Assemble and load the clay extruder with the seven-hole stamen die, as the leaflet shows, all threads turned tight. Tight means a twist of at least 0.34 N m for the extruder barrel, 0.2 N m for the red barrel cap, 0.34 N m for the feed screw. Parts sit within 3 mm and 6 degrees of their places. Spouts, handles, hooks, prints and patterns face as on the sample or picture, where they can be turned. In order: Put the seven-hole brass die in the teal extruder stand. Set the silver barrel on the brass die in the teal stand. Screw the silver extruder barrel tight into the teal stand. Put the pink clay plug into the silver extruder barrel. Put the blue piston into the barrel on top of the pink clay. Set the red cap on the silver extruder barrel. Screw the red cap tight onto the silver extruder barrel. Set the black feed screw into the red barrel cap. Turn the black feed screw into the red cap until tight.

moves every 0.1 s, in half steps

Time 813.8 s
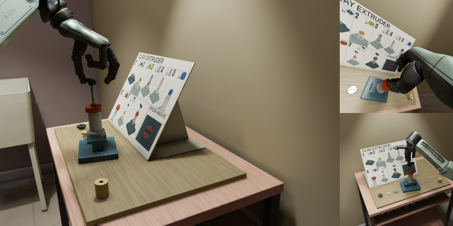C517 R447534452500600500600500506050t517520649i531588650m508589650r487548580e385517376

R542500521t504501500
R548500504t504503500
R546500487t503505500
R537500470t502506500
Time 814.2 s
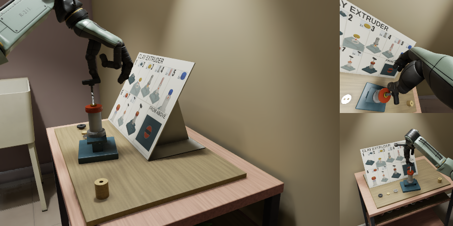C517 R456534453500600500600500506050t522519649i531588650m508589650r487548580e390515378

R522500457t500507500
R507500455t498506500
R501500469t496505500
hold
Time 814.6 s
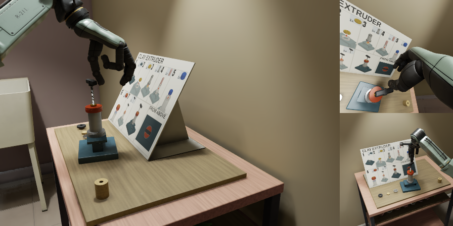C517 R458534445500600500600500506042t522527649i531588650m508589650r487548580e390517373

Rt496500500
Rt496498499
R497500497t497497499
R485502484t497496500
